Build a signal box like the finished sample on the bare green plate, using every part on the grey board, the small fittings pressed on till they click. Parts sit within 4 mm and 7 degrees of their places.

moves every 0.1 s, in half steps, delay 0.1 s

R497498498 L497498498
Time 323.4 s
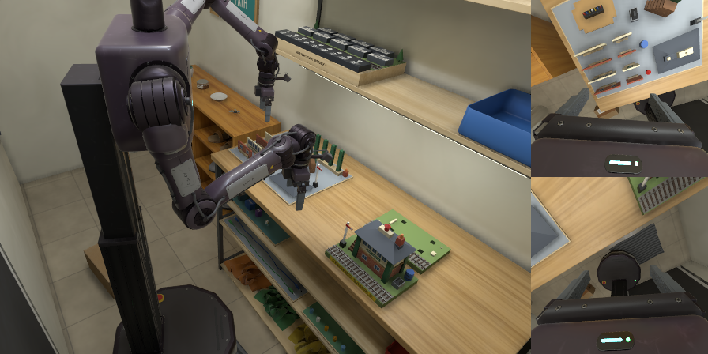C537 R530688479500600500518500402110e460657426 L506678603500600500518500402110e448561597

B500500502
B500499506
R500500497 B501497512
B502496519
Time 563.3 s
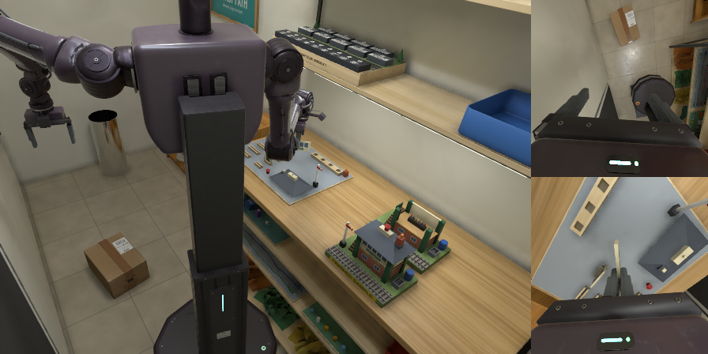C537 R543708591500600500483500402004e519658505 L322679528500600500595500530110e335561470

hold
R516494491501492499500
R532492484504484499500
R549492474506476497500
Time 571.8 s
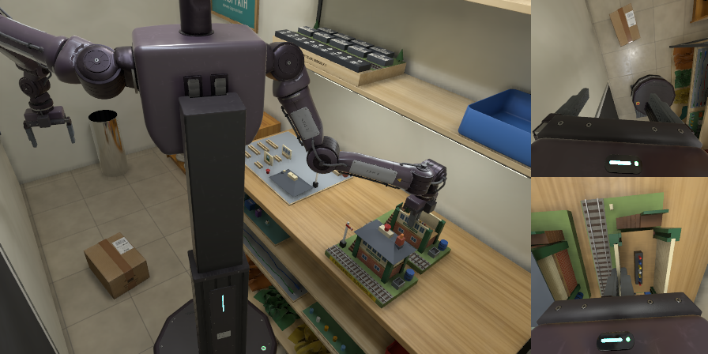C537 R633712477500600500581500559004e549649482 L322678528500600500595500530110e335561471

hold
hold
R500502500500500500500
hold
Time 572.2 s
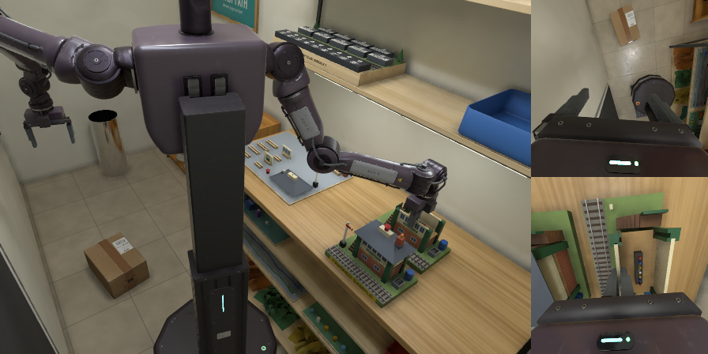C537 R633713477500600500581500559020e549649482 L322678528500600500595500530110e335561471

hold
R500496497
R500482497
R500466500
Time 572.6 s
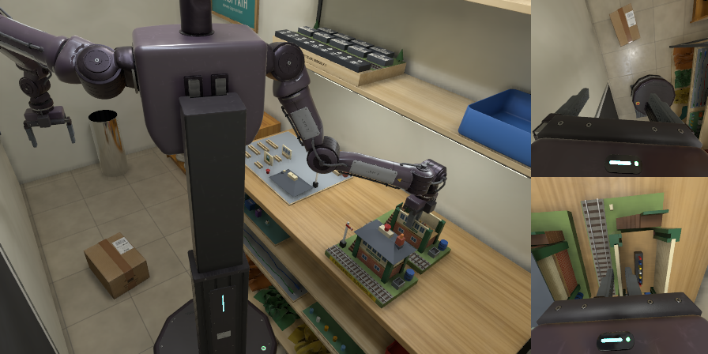C537 R633711477500600500581500559020e549649482 L322678528500600500595500530110e335561471

R497460506
R490464512
R476476530
R461488549
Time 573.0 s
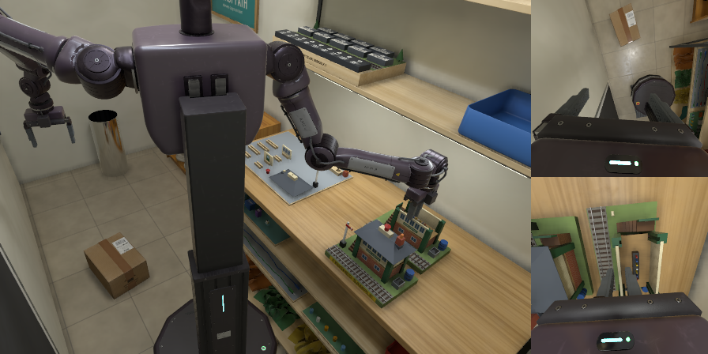C537 R630704481500600500581499559020e547651490 L322678528500600500595500530110e335561471

R448496567
R439500578
R437504582
R437508582
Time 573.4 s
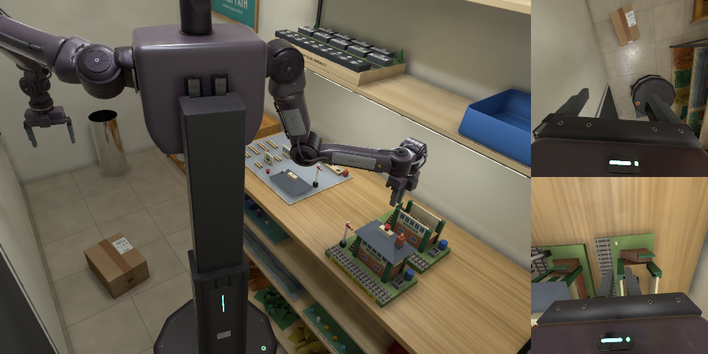C537 R617703498501600500581500559020e535655501 L322678528500600500595500530110e335561471

R440510582
R440512582e447506525
R440514582
R440514582
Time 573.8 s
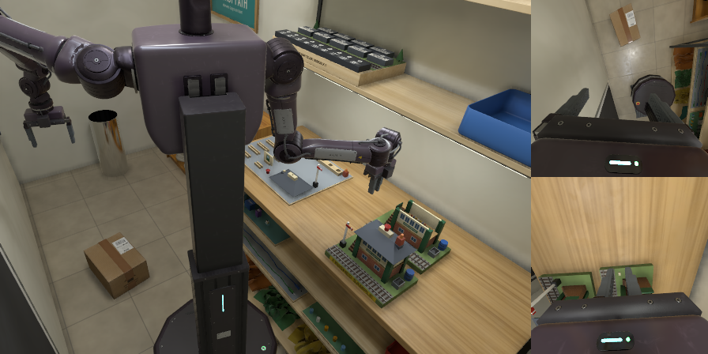C537 R604706517501600500581500559020e522657505 L322678528500600500595500530110e335561471

R440512582
R441512584
R441512584
R440514582501502501500
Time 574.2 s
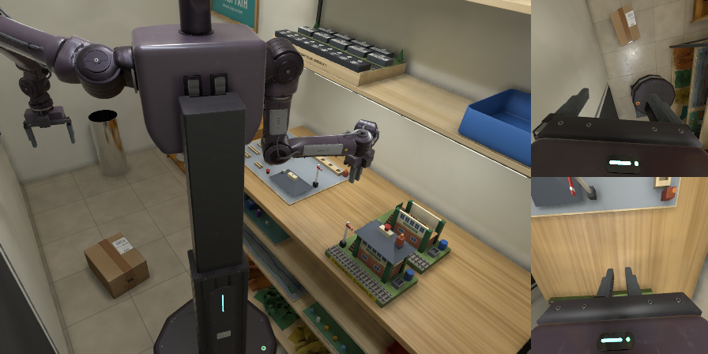C537 R590709536500600500581500559020e513658503 L321678528500600500595500530110e335561471

R441514584
R440512582
R440512582
R440512582
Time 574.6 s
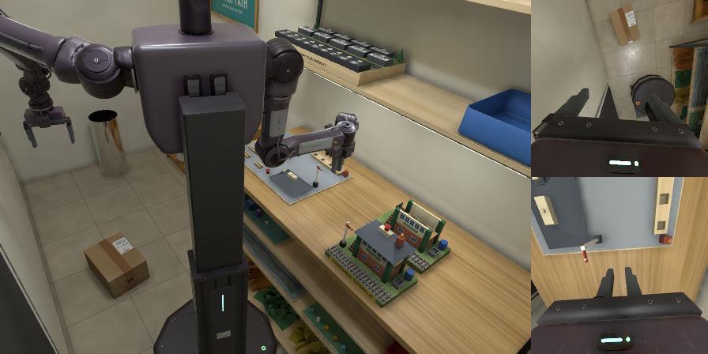C537 R576712554500600500581500558020e512658500 L321678528500600500595500530110e335561470

R441512584500502500500
R441512584
R438512581
R440512582
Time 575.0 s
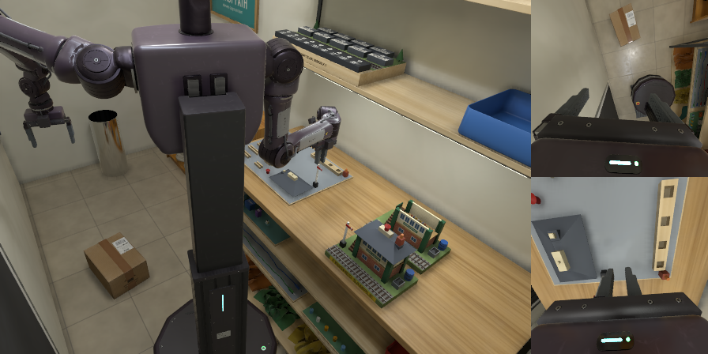C537 R561715575500600499582500558020e516658501 L322678528500600500595500530110e335561470

R440512582
R438510581
R437510579
R439510578501502501500
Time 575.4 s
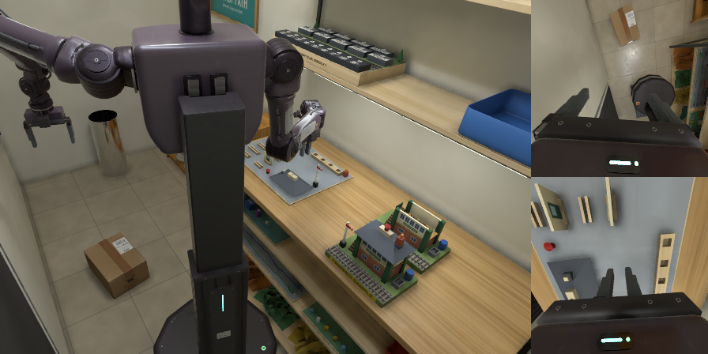C537 R548717592500600499582500558020e521657509 L321678528500600500595500530110e335561470

R444510573
R450508564
R463504548
R475502531
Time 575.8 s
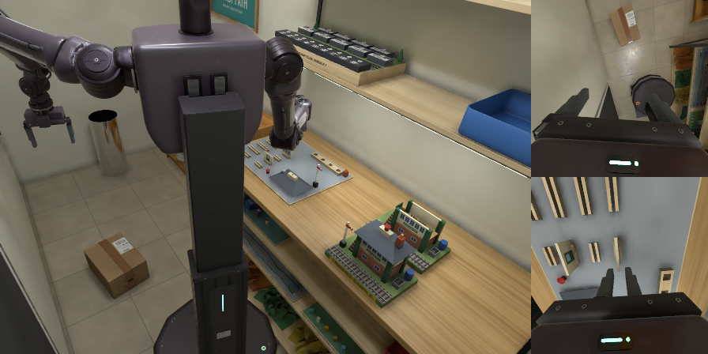C537 R537719606500600499582500557020e523653519 L321679528500600500595500530110e335561470

R485500516
R494500508
hold
R500500500
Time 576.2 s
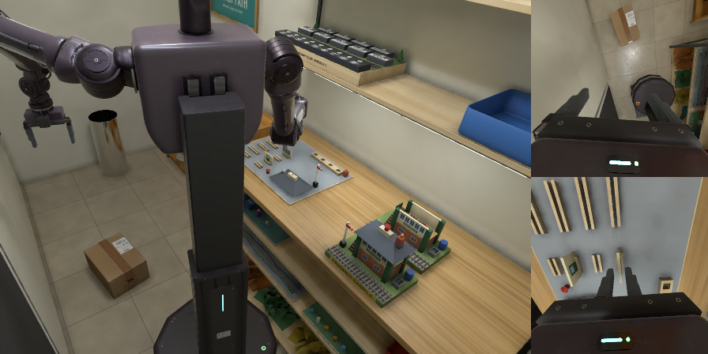C537 R535720609500600500582500557020e523652522 L321678528500600500595500530110e335561470

hold
hold
R500510500
R500524500501498499500
R503532500
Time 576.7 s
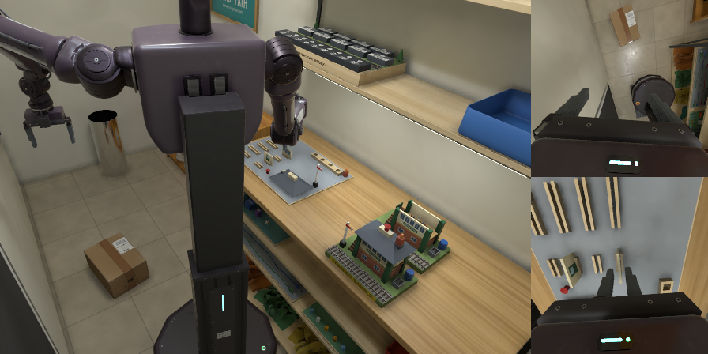C537 R535722609500600500582500557020e524652522 L321678528500600500595500530110e335561470

R503534497
R501524499
R500514497
R501504499
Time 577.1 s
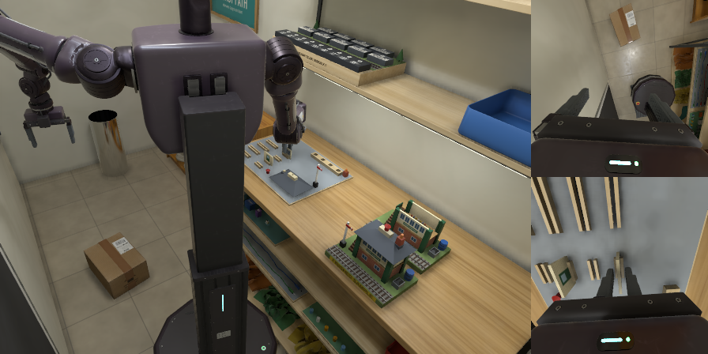C537 R535728609501600500582499558020e525651523 L322678528500600500595500530110e335561470

hold
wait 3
R500500497500500500480
hold
hold
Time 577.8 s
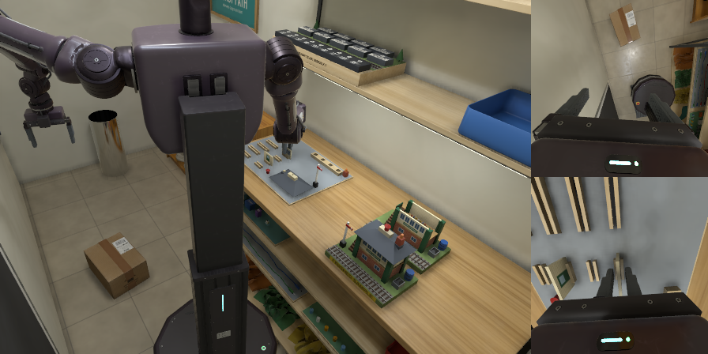C537 R535729609501600500582499558020e525651523 L322678528500600500595500530110e335561470

R501498499
hold
hold
R501496499
R502482496
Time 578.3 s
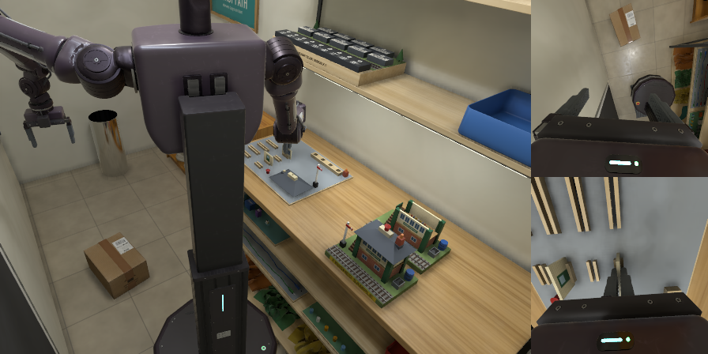C537 R535729609501600500582499558004e525651523 L322678528500600500595500530110e335561470

R505468493
R515466475501502501500
R527468456503504500500
R541474435504510499500
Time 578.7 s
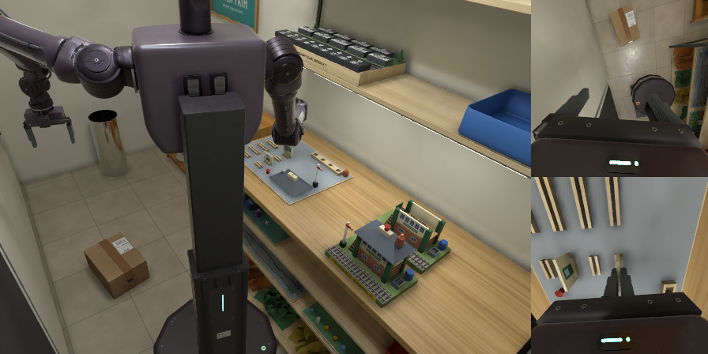C537 R537722606500600501582499557004e524654516 L321679528500600500595500530110e335561470

R554478420507518499500
R562480416507522499500
R564480416504524499500
R566480418503524497500
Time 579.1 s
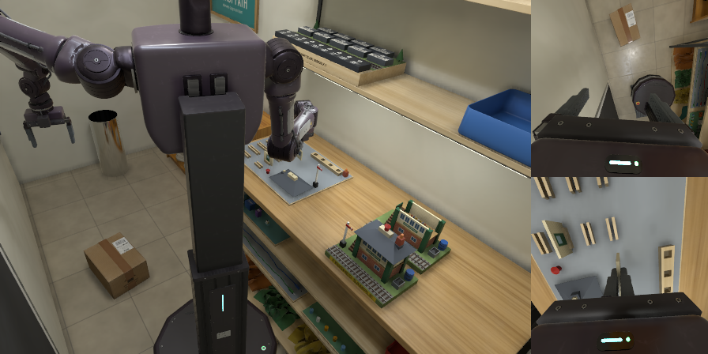C537 R551717587502600507590495542004e519658501 L322678527500600500595500530110e335561470

R567482419504522496500
R570482422504522496500
R571480421503524497500
R573480422502524496500
